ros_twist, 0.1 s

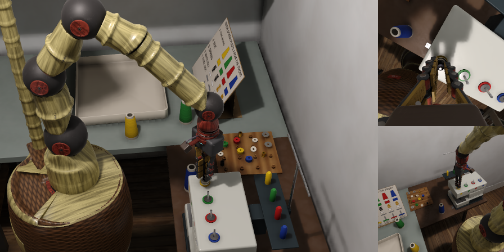R 394 -211 261, -1 1 -100, 22 -98 -1, 13. Base. Camera -168 -1185 1521, 33 65 -69, 89 -46 0

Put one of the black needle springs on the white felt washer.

twist: {linear: {x: 0.000, y: 0.000, z: 0.000}, angular: {x: 0.00, y: 0.00, z: 0.00}}
gripper: {position: 0.012}
cmd_vel: {linear: {x: 0.000, y: 0.000}, angular: {z: 0.00}}
